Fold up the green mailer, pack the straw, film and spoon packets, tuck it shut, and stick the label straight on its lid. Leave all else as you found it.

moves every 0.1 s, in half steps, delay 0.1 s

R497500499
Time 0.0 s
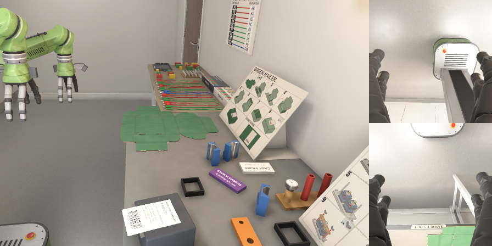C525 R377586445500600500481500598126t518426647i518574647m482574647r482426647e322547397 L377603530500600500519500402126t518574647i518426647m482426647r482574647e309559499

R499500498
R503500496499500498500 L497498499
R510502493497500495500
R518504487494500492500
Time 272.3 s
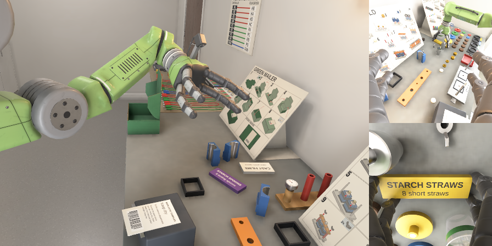C525 R587621243500600500599500513126t520421644i518566648m482565649r482441650e510546241 L522546373557532425424486436120t518568647i518432647m482432647r482568647e442548361

R496392500t499507503i501500500m501502499r500492498
R496382500t499504502i500499500m500501499r500494498
R497380499t499504502r500496499
R499380498t499507502i500495501m500497501r500499499
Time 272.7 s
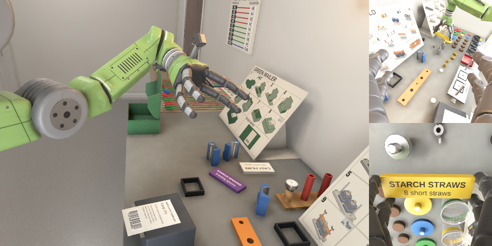C525 R586599243501600500599499513126t519423645i518571647m482569647r482432648e509536241 L522546373558532425424486436120t518568647i518432647m482432647r482568647e442548360

R499388498t500509503i501492502m501494502r500502500
R497428499t500511504i501489504m501490503r500506502
R497468499t500509503i501489503m501491503r500504501
Rt500508503i501491503m501493502r500501501
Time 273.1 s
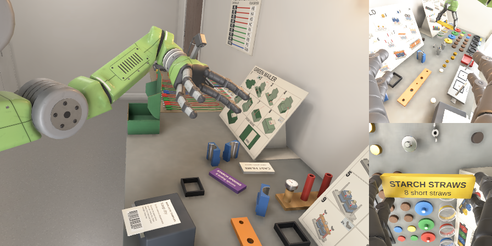C525 R587581243500600500599500513126t519424645i518570647m482568648r482434649e509527241 L522546373558532425424486436120t518568647i518432647m482432647r482568647e442548360

Rt499510503i501490503m501492502r501500500
Rt499511504
Rt499512504i501490503m501492502r500502500
Rm501492502
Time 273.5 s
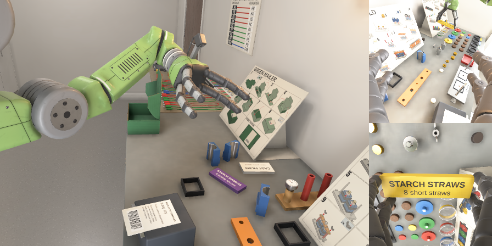C525 R587581243500600500599500513126t518423645i518569648m482567648r482435649e510526241 L522546373558532425424486436120t518568647i518432647m482432647r482568647e442548360

R498498501
hold
Rt500511503m501493502
hold
Rt500509503i501492502m501494502r500499500
Rt500508503i501493502m501495501r500498500 B500501500
Rt500507503i501495502m501497501r500497500 B500505500
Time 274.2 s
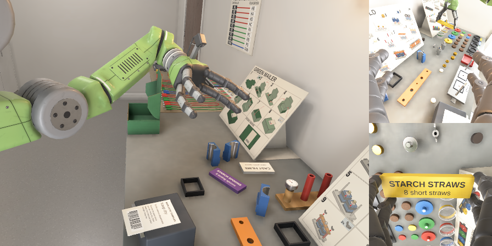C525 R587581243500600500599500513126t519423645i518569648m482567648r482435649e510526242 L522546373558532425424486436120t518568647i518432647m482432647r482568647e442548361

Rt499506502i501496501r500497499 B499510500
Rt499507503i501495502r500499500 B499516500
Rt499511504i501491502m501493502r500501500 B499521500
Ri501491502r500502500 B499527500
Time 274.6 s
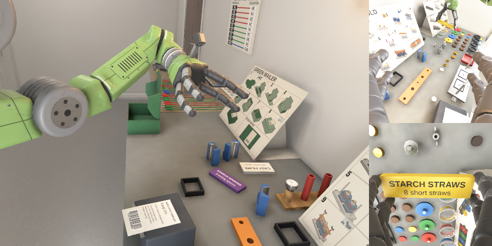C525 R586581247500600501599500513126t518423645i518570648m482568648r482433649e509526247 L521545377558532425424486436120t518568647i518432647m482432647r482568647e441548366

Rt500514504i501488503m501490502r500505501 B498532500
Rt500514504i501487503m501489502 B498537500
Rt500512504i501487503r500503501 B498542500
Rt499511503i501489503m501491502r501500500 B497546500
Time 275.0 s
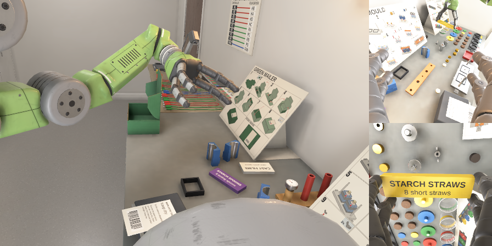C525 R583581258500600500599500513126t519424645i518569648m482567648r482436649e506526257 L518546388558532425424486436120t518568647i518432647m482432647r482568647e439548376

Rt499509503i501491502m501494502r500498499 B497550501
Rt499508503i501493502m501496501r500497499 B497554501
Rt500507503i501495502m501497501r500496499 B497558500
Rt500506502i501497501m501498501r500496499 B497561500
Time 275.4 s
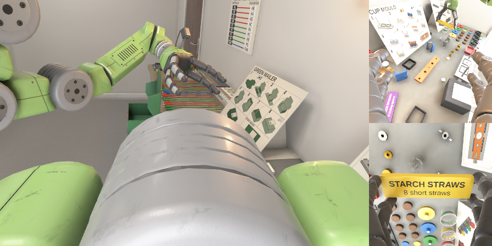C525 R578581281500600500599500513126t518423645i518569648m482567648r482435649e500526283 L513545411558532425424486436120t518568647i518432647m482432647r482568647e433548402

Rm501499501r500496499 B497564500
Rt500508502i501495501m501497501r500498499 B496566501
Rt500508503i501493502m501495501r500499500 B496568500
Ri501493502m501494501r500501500 B496569500
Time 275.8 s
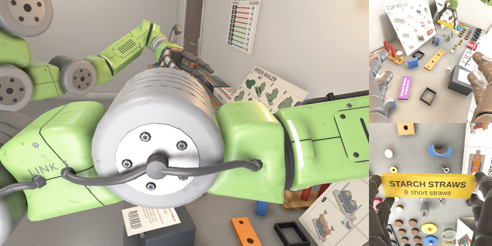C525 R572581307500600500599500513126t519424645i518570647m482569648r482432648e494526309 L507546437558532425424486436120t518568647i518432647m482432647r482568647e426548428

Rt499507503i501494502m501496501r500506502 B496571500
Ri501494502m501496501 B496572501
Rt499509503i501493502m501496501 B496572501
Rt500510504i501492503m501494502r500503501 B496571500
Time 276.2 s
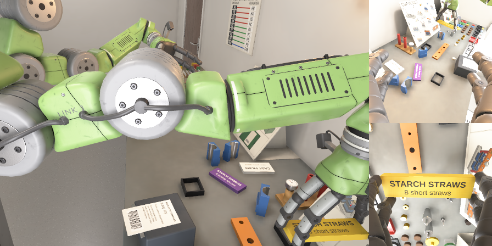C525 R565581336500600500599500513126t518424645i518570647m482569647r482436649e488526338 L500546465558532425424486436120t518568647i518432647m482432647r482568647e420548456

Rt500511503i501491502m501493502 B496571500
Rt500510503i501490502m501492502 B497569500
Rt500511503i501488503m501490502r500503500 B496568501
Rt500509503i501490503m501492502r500501500 B496566500
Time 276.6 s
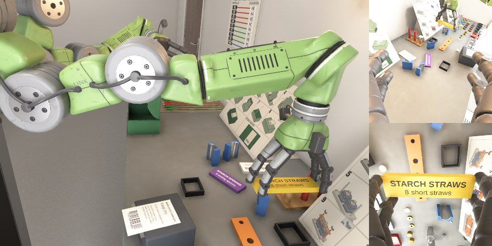C525 R560581361500600500599500513126t519424645i518570647m482569647r482437650e483526359 L494546491558532425424486436120t518568647i518432647m482432647r482568647e415548478

Rt499508503i501493503m501495502r500498500 B496564500
Rt499506502i501495502m501498501r500494499 B497561500
Rt499505502i501496501m501499501r500494498 B497558501
Rt500506502i501495501m501497501r500497499 B497554500
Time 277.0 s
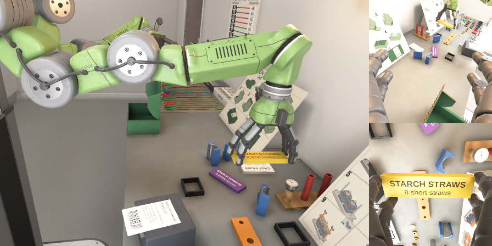C525 R553581387500600500599500513126t518424645i518570647m482568648r482436650e476526385 L488546516558532425424486436120t518568647i518432647m482432647r482568647e408548503

Rt500508503i501494502m501495501r500501500 B497550500
Ri501493502m501495501r500503501 B498546500
Ri501494502m501496501r500502500 B498542501
Ri501493502m501496501 B498537500
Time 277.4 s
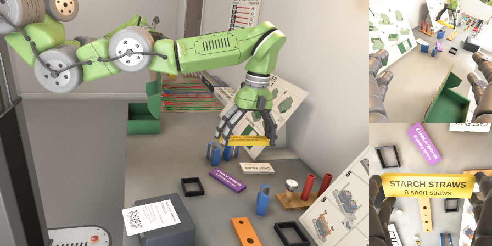C525 R548581409500600500599500513126t519424645i518570647m482569647r482435649e471526409 L482546539558532425424486436120t518568647i518432647m482432647r482568647e403548528

Rt500510503i501491503m501493502r500502501 B498532500
Ri501491503m501493502r500502501 B499527500
Rt499508503i501492503m501494502 B499522500
Ri501492502m501494502r500501500 B499516500
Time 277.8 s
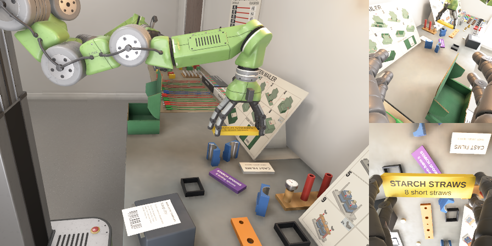C525 R545581422500600500599500513126t519424645i518570647m482569648r482437650e468526421 L479546552558532425425486436120t518568647i518432647m482432647r482568647e400548539

Ri501492502m501495502r500499500 B499510500
Rt500510503i501491502m501493502r500501500 B500505500
Rt500512504i501490503m501491502r500503501
Ri501489503m501491502r500504501
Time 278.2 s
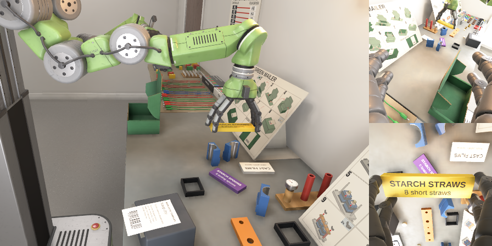C525 R544581425500600500599500513126t518424645i518570647m482568648r482437650e468526423 L479546555558532425424486436120t518568647i518432647m482432647r482568647e399548542

Rt500510503i501490503m501493502r500502500
Rt500509503i501492502m501494501r500499499
Ri501492502m501495501r500497499
Rt499508503i501494502m501496501r500496499
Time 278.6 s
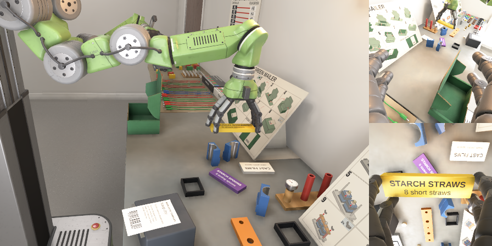C525 R545581425500600500599500513126t519424645i518569647m482568648r482438649e467526423 L479546555558532425424486436120t518568647i518432647m482432647r482568647e399548542

Rt499507502i501495501m501497501r500495499
Rt499506502i501496501m501498501
Rm501498501
Rt500505502m501498501
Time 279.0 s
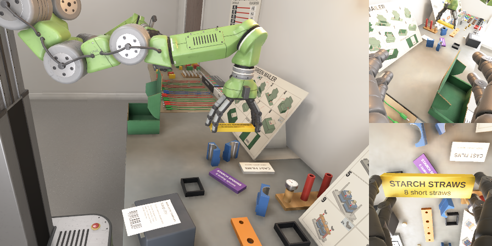C525 R544581425500600500599500513126t518424645i518570647m482569648r482435649e468526423 L479546555558532425424486436120t518568647i518432647m482432647r482568647e399548542

R483500506499494498500
R444506523498480496500t500507502i501494502m501496501r500500499
R408514539496468496500t500508503i501493502m501495501r500502500
R393514544496462496500t500509503i501492503m501494502r500503501
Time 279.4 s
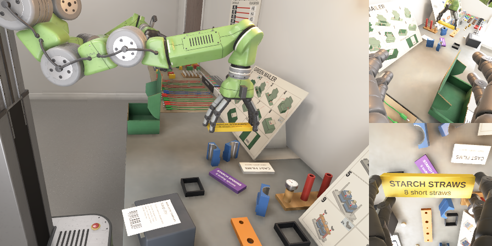C525 R538582428502600499598499522126t518424645i518570647m482569648r482434648e457532425 L479546555558532425424486436120t518568647i518432647m482432647r482568647e399548542

R391514545496462496500t500507503m501495502r500501501
R393516544496462497500i501494502m501496501
R394518543495462498500t500508503i501493502m501495501
R395516545495460498500t499512504i501489503m501492502r500504501
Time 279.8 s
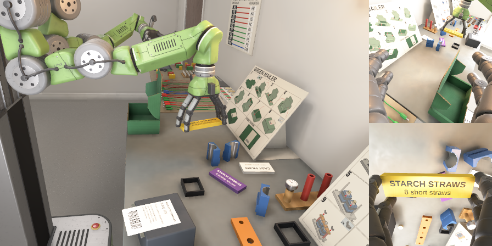C525 R516585437507600497588495547126t519424645i518570647m482568648r482435649e435542428 L478546555558532425424486436120t518568647i518432647m482432647r482568647e399548542

R395518545496462497500t499513504i501488503m501490502r500511502
R394518543496462497500i501489503m501491502r500509502
R393518542495462498500t500511504i501489503m501492502r500503501
R394516543495460498500t500510503i501491502m501493502r500496499
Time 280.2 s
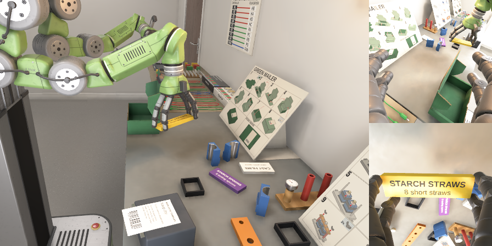C525 R498588445512599497574493567126t518424645i518569648m482567648r482442651e421553428 L479546555558532425424486436120t518568647i518432647m482432647r482568647e400548542

R393518546496460497500i501492502m501494502r500495499
R394518543496462497500i501492502m501495501
R397518544496462497500t499508503i501494502m501497501r500496499
R405518547495462498500t500506502i501496501m501498500r500496499
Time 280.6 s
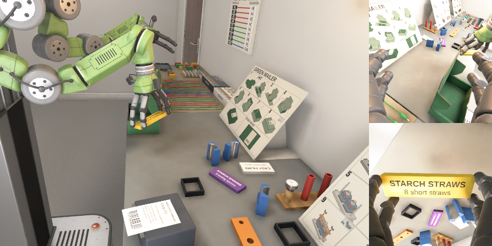C525 R474591455517598497550494586126t519424645i518570647m482568648r482439650e400559421 L479546555558532425424486436120t518568647i518432647m482432647r482568647e400548542

R418518554496460497500t500505502m501499501r500496499
R432518561496460497500i501497501
R447518564496460497500t500504502i501496502r500499500
R459518570496462497500t499507502i501494502m501496501r500502500
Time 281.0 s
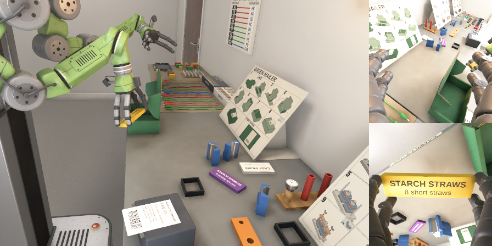C525 R459595467521598499524496597126t519424645i518571647m482569648r482435649e395561416 L479546555558532425424486436120t518568647i518432647m482432647r482568647e400549542

R468518576496462497500t499509503i501491503m501493502r500506501
R473518580496462496500t500513504i501485504m501488503r500512502
R474516587497464495500t500512504i501487504m501489503r500508502
R475514597498470496500t500510504i501489503m501492502r500501501
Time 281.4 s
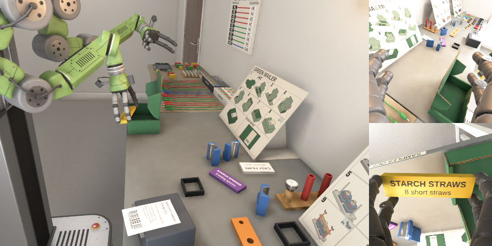C525 R453598483524597501497500600126t519424645i518570648m482568648r482442650e400564421 L479546555558532425425486436120t518568647i518432647m482432647r482568647e400549542

R477510607501478497500t499510503i501491502m501494501r500494499
R482508612502488499500i501492502m501494501
R488504597t499512503i501491502m501494501r500498499
R494500555503498501500t500510503i501493502m501496501r500499499
